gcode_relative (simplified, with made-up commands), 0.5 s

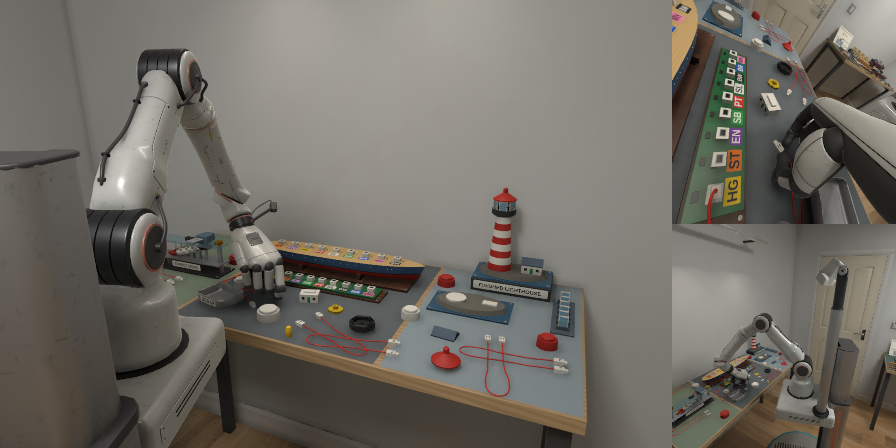R 523 -105 -3, 4 -4 -100, -77 -63 -1, 4, tips 25 48 154, 25 84 156, 9 64 89, -14 61 80, -32 60 72. Base. Camera -574 -410 534, 95 11 -29, 11 -99 -2

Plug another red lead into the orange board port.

G91 G1 X2.8 Y-1.1 Z4.0 A-3.5 B-1.5 C-8.1 S4.0
M100 (index) 0.1 1.1 0.0
M100 (middle) 0.1 -0.9 6.8
M100 (ring) 0.2 -1.6 5.5
M100 (little) 0.5 -1.4 5.0
